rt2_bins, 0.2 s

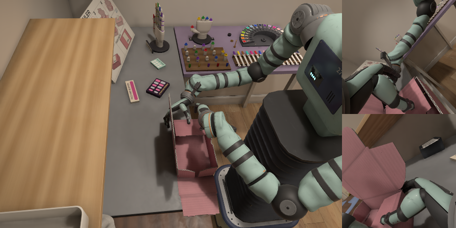R 492 -99 61, -1 98 -22, 99 -3 -16, 69, tips 17 -1 105, 18 81 105, 4 81 105. L 411 -86 94, 6 -23 -97, -4 97 -24, 62, tips 12 -3 105, 17 -77 105, 3 -77 105. Base. Camera 625 476 837, -11 -62 -77, -99 11 5

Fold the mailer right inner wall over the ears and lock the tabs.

0 128 128 128 128 128 128 47 127 128 128 128 128 128 128 128 128 128 128 128 128 128 128 58 128 128 128 128 128 128 128 128 128 128 128 128
